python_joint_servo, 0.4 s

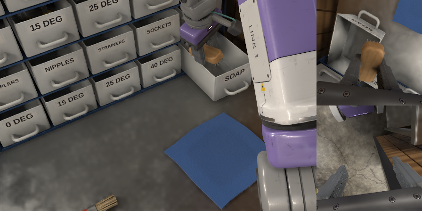R joints -41 34 -1 106 -18 54 52, 356 70 210, 0 0 -100, 0 100 0, 94. L joints 54 16 -24 100 23 36 13, 199 641 150, 25 15 -96, -93 -25 -28, 35. Torso joints 301. Camera -236 20 729, 30 64 -71, 87 -49 -7
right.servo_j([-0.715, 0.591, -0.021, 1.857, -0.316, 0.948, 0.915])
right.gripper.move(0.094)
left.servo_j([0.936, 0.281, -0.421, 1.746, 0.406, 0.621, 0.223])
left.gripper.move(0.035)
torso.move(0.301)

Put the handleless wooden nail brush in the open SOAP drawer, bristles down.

right.servo_j([-0.716, 0.590, -0.020, 1.858, -0.316, 0.947, 0.916])
left.servo_j([0.610, 0.446, -0.593, 1.592, -0.034, 0.602, 0.532])
left.gripper.move(0.000)
